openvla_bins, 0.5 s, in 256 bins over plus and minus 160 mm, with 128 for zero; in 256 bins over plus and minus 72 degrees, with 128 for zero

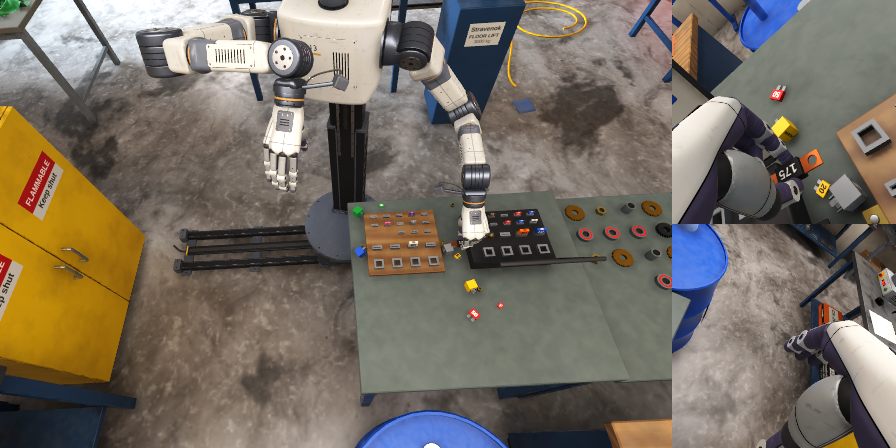R -86 -129 819, 4 50 86, -22 85 -48, 96, tips 15 -12 123, 21 106 124, 4 106 125, -13 107 122, -28 104 102. L 395 57 1149, 6 53 85, -4 -85 53, 6, tips 15 -32 124, 15 -61 125, 7 -45 63, -10 -42 56, -22 -41 51. Base. Camera 2019, -4 -50 -86

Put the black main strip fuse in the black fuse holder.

128 128 128 128 128 128 255 128 128 128 128 128 128 128 128 128 128 128 128 128 128 128 191 104 150 127 128 126 0 128 128 128 128 128 128 128 128 128 128 128 128 128 128 128 128 128 128
